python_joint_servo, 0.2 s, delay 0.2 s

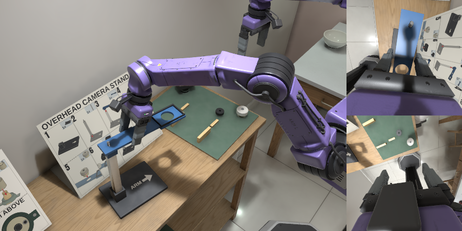R joints 151 -11 38 62 25 -107 73, 488 37 385, 0 0 -100, 0 -100 0, 94. L joints 154 19 -20 79 -6 -74 -88, 509 552 283, 1 31 -95, 100 -4 0, 59. Torso joints 764. Camera -91 903 1024, 54 -47 -70, -65 -76 0
right.servo_j([2.643, -0.200, 0.667, 1.089, 0.436, -1.869, 1.276])
right.gripper.move(0.094)
left.servo_j([2.693, 0.339, -0.353, 1.387, -0.098, -1.289, -1.542])
left.gripper.move(0.059)
torso.move(0.764)

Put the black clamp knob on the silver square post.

right.servo_j([2.644, -0.199, 0.667, 1.091, 0.435, -1.868, 1.275])
left.servo_j([2.709, 0.335, -0.350, 1.362, -0.077, -1.339, -1.538])
left.gripper.move(0.068)
